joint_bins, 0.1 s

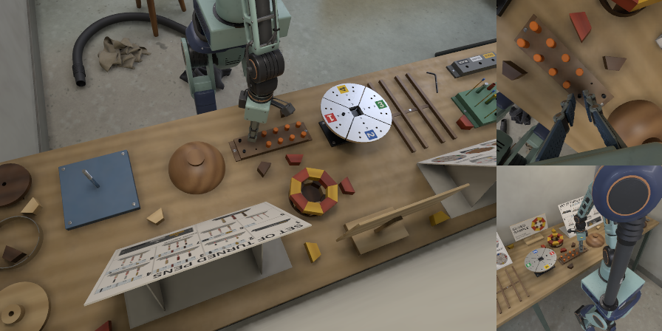R joints 26 29 18 127 -19 27 -53, 399 -68 872, -1 0 -100, 87 -50 -1, 20. Torso joints 376. Base. Camera 855 -318 1662, -40 22 -89, 34 94 8

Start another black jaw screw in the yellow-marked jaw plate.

128 129 127 128 128 127 128 37 128 128 128 128
